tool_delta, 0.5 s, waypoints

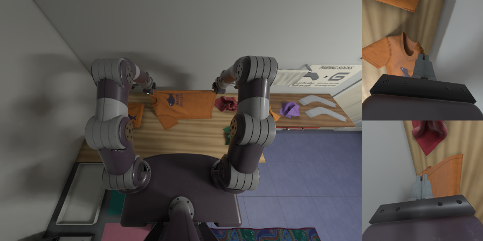R 250 620 595, 5 89 45, 1 45 -89, 4. L -196 623 591, -1 90 44, -1 -45 90, 3. Base. Head 0 60. Camera 1653, 1 87 50, 100 -1 0

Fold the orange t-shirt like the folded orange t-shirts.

R504431445532503500496 L499570446468499500497
